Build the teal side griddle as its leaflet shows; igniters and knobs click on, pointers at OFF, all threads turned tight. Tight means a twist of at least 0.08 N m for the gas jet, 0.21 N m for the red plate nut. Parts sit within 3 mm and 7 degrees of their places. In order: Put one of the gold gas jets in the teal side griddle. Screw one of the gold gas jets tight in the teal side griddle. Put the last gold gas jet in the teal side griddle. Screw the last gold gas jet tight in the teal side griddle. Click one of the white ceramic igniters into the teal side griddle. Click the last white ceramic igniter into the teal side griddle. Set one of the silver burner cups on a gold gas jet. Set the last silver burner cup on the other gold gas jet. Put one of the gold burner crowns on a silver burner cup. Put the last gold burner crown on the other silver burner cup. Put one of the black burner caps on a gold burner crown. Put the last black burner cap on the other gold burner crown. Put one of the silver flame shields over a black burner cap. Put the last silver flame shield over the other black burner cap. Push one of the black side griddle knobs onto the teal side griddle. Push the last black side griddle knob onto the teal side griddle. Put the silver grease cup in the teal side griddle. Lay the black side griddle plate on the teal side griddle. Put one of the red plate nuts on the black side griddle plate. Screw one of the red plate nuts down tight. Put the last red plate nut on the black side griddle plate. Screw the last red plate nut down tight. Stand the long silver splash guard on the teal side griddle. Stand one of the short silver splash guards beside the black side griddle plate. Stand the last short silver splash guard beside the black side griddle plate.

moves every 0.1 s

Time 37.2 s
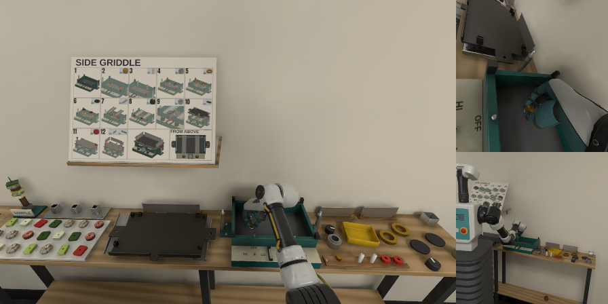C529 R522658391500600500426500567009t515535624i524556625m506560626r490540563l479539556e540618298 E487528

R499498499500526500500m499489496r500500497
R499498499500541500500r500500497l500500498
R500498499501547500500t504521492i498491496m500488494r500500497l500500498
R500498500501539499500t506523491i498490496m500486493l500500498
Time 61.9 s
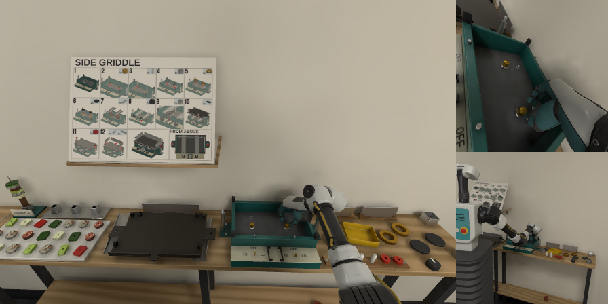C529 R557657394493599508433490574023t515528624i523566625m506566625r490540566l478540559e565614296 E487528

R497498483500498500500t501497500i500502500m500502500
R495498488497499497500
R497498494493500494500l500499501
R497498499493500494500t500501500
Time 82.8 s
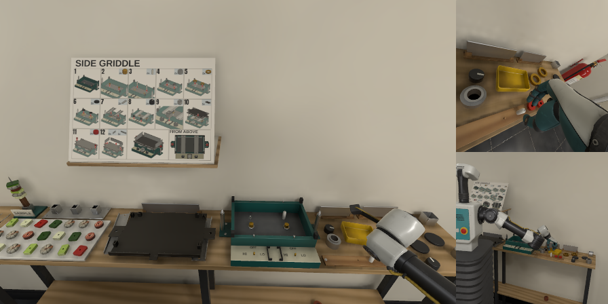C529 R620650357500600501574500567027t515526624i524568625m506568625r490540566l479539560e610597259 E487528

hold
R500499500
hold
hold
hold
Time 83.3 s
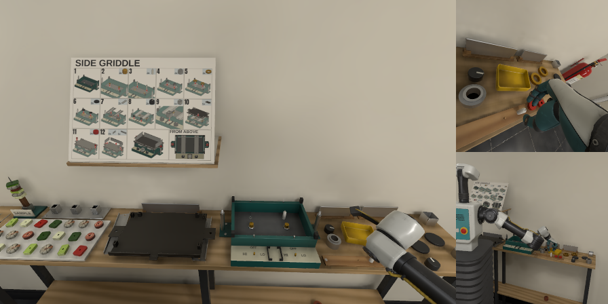C529 R621650357500600500574500567027t515526624i524568625m506568625r490540566l479539560e609599258 E487528

hold
R498499500
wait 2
R499498500
hold
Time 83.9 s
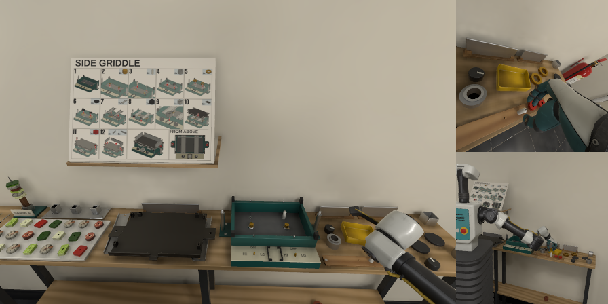C529 R621650357500600500574500567027t515526624i524568625m506568625r490540566l479539560e609599258 E487528

hold
R500507501
R500515502t500504500i500495500m500495500
R499518502
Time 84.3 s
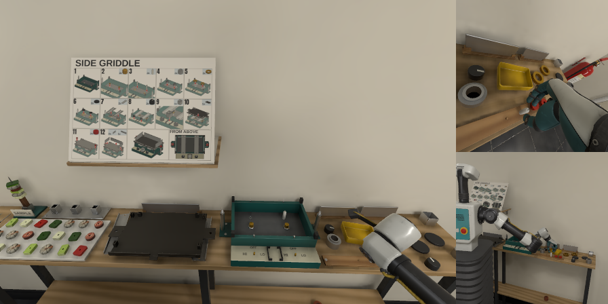C529 R621655358500600500574500567022t515528624i524565625m506565625r490540566l479539560e606603259 E487528

R498515501500499500500t500504500i500495500m500495500
R498508500t500504500i500495500m500495500
R499502499500500500500t500504500i500495500m500495500
Rt500504500i500495500m500495500
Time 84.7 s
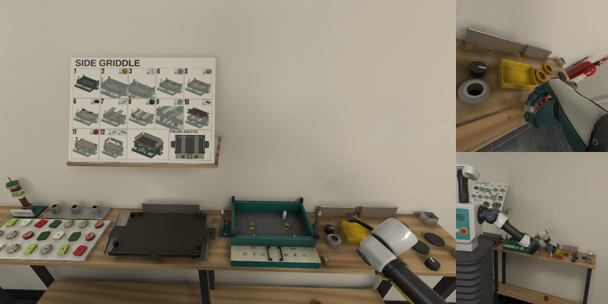C529 R621658358500600500574500568011t515533624i524559626m506559625r490540566l479539560e603607259 E487528

Rt500504500i500495500m500495500
Rt500504500i500494500m500495500
Rt500499500i500494500m500500499
Rt500504499i499499499m500498498
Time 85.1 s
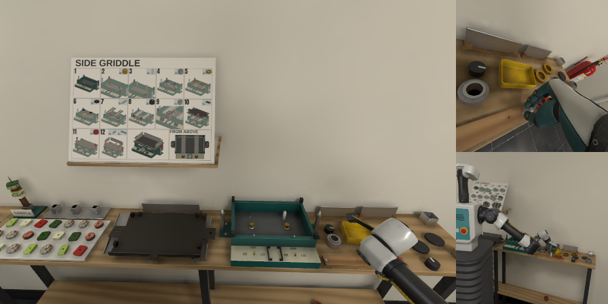C529 R621658358500600500574500568007t515533625i524552626m506557626r490540566l479539560e603607259 E487528

Rt500509497i499499498m500496497r500500498l500500498
Rm500495499r500500497
Rt500506498m500496499r500500497l501500497
Rr500500497
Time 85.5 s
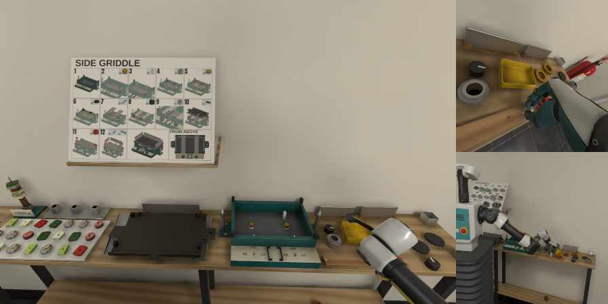C529 R621658358500600500574500568005t516536624i524553625m506557626r490540563l479539557e603607259 E487528

Rt499504499m500495498r500500497l500500498
Rl500500498
R497491500500499500500
R494477501500498500500r500501498l500501498
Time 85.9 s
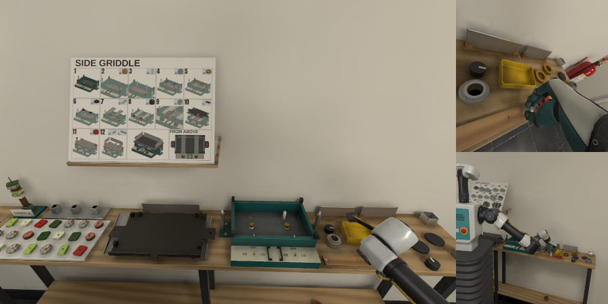C529 R620656358500600500573500568005t515535624i524553624m506557626r490540560l479539555e604607259 E487528

R484468503500494500500
R470467506500487500500
R459472508500482500500
R455475510500481500500
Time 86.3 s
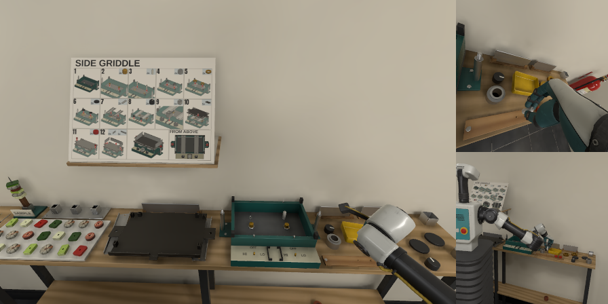C529 R608644361500600500559499580005t515535624i523553624m506557626r490541559l478540553e608601260 E487528

R454478510500481500500
R453479510500480500500
R453480510500480500500t500506498i500500501r500501499
R453480511500480500500
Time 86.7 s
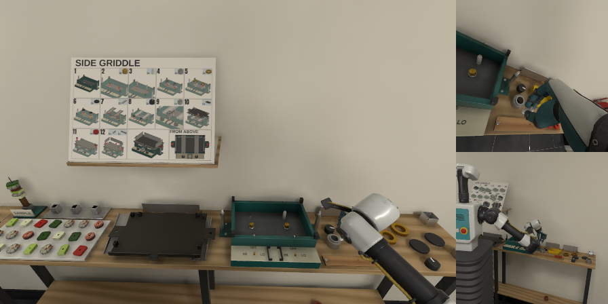C529 R590637365501600500536500593005t516535624i524554625m506557626r490541558l478540553e601608264 E487528

R453481511500480500500
R453482510500480499500
R453483510500480500500
R453485509500480500500
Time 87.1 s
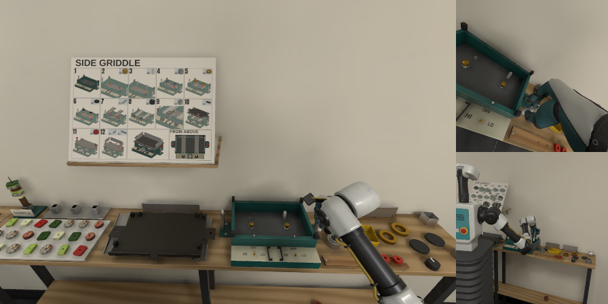C529 R572630369501600500509499600005t516535624i524554625m506557626r490542558l478540553e588617273 E487528

R454487509499480500500
R453488509500480499500
R453489510500480500500
R453490509500480500500
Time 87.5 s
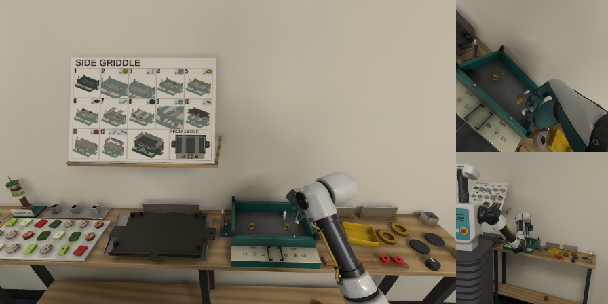C529 R554626373501600500481500598005t516535624i524554625m506557626r490542558l478540553e570623283 E487528

R454492509500480500500
R454493509500480500500
R454493509500480500500
R454493509500480499500
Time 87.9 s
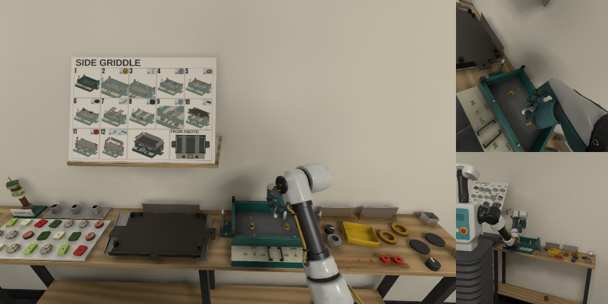C529 R536624377502600500455500589005t516535624i524554625m506557626r490542558l478540553e553622292 E487528

R454495509500480499500
R454497508500480500500
R462505506500484500500
R476517504501490500500
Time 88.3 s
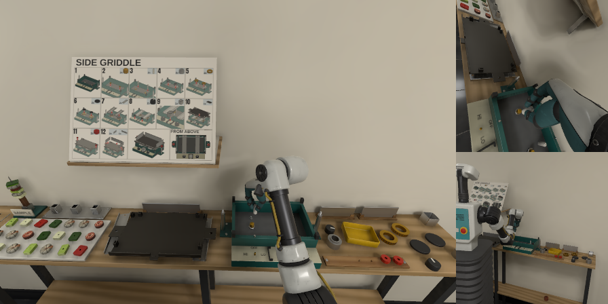C529 R520625381503600501434501575005t516535624i524554625m506557626r490542558l478540553e539619297 E487528

R489519501501495500500
R497511499
Rt499505499i500499499m499495497
hold
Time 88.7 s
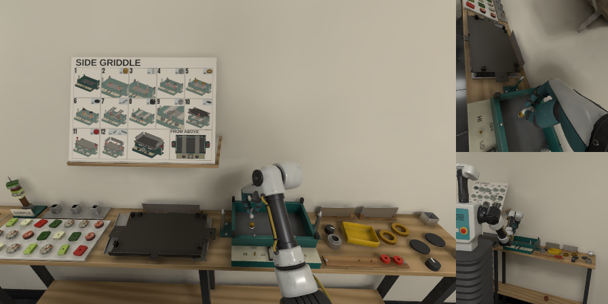C529 R518630381502600501432501574005t515535624i524553625m506557625r490542558l478540553e537620296 E487528

hold
hold
B501493500
B503482500
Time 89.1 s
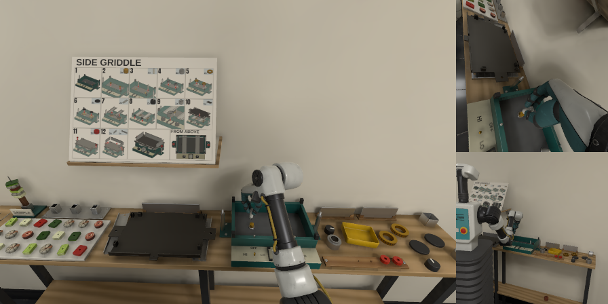C529 R519629381503600502432501574005t515535624i524553625m506557625r490542558l478540553e538620296 E487528

B505469500
B506459500
B508451501
Rt499506498 B508448501
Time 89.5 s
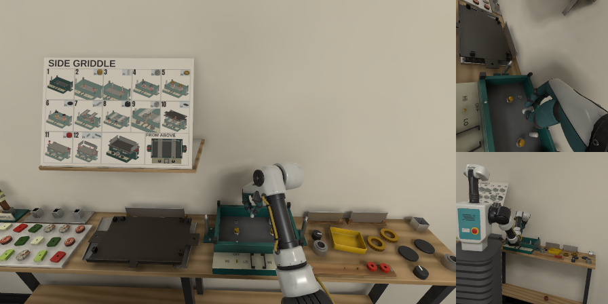C529 R519630381502600501432501574005t515535624i524553625m506557625r490542558l478540553e535620295 E487528

Rt499507498l500501499 B508449501
R497498498500500500500 B507454500
R496497497m500495498 B506463500
B504473500
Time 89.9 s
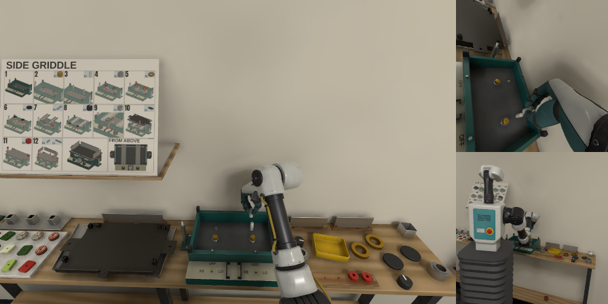C529 R517630381502600501432500574005t515535624i524553625m506557625r490542558l478541552e533620294 E487528

B502486500
hold
hold
hold
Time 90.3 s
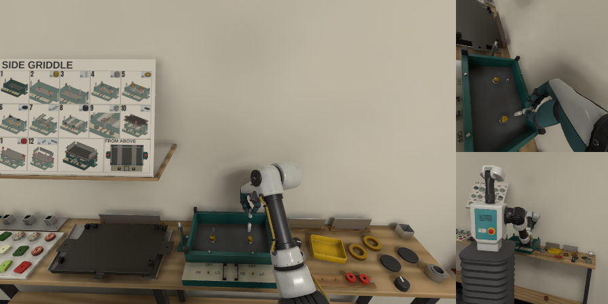C529 R518629381502600501432501574005t515536624i524553625m506557625r490542558l478541552e536620296 E487528

hold
hold
hold
hold
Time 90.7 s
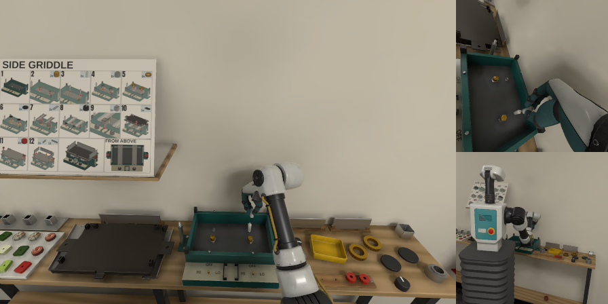C529 R519630381502600501432501574005t515536624i524553625m506557625r490542558l478541552e537620296 E487528

hold
hold
hold
hold
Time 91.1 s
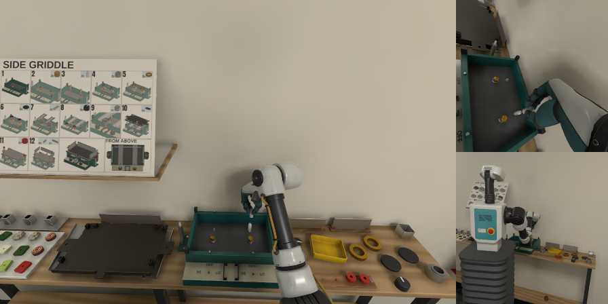C529 R518630381502600501432501574005t515536624i524553625m506557625r490542558l478541552e537620296 E487528

R491505495500495500500
R480512491500490500500
R468519490500485500500
R462521493500483499500
